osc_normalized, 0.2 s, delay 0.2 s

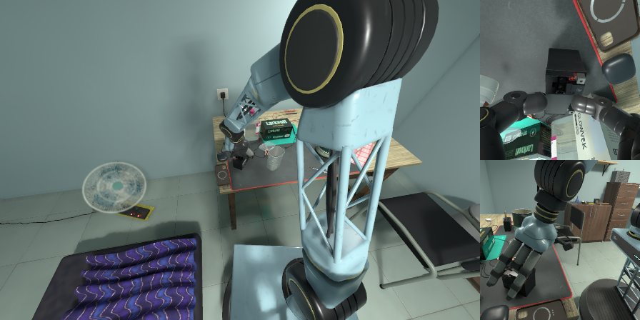R 628 227 864, 33 -9 -94, 38 93 5, 29, tips 0 -28 158, 30 110 168, 0 24 160, -30 109 168. Base. Head 2 48. Camera 19 206 1498, 67 2 -74, 3 -100 0

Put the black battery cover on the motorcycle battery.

[0.001, -0.002, -0.027, 0.017, 0.042, 0.013, 0.81, 0.000, 0.000, 0.000, 0.000, 0.000, 0.000, 0.000, 0.000, 0.000, 0.000, 0.000, 0.000, 0.000, 0.000, 0.000, 0.000, 0.000]
